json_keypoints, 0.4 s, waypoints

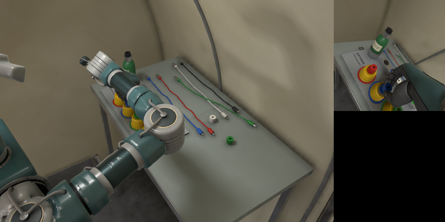R 521 214 96, 0 1 -100, 96 26 0, 14, tips 15 33 124, 24 61 125, 6 63 125, -10 42 56, -22 42 51. Base. Camera 75 -530 794, 49 56 -67, 75 -66 0
{"arm": {"points": [520.4, 213.0, 216.4, 504.2, 209.5, 96.3, 537.2, 218.5, 96.5], "thumb": [14.7, 32.6, 123.7], "index": [24.1, 60.8, 125.2], "middle": [5.6, 62.7, 125.1], "ring": [-10.0, 41.9, 56.2], "little": [-21.7, 41.7, 51.0]}, "base": [0.0, 0.0, 0.000]}

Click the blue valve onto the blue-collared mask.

{"arm": {"points": [522.3, 212.2, 214.8, 512.5, 210.4, 94.8, 532.9, 216.0, 94.9], "thumb": [17.1, 56.7, 114.5], "index": [22.2, 49.2, 120.9], "middle": [5.3, 48.9, 118.9], "ring": [-9.6, 40.7, 57.5], "little": [-21.4, 41.7, 51.0]}, "base": [0.0, -0.2, 0.000]}
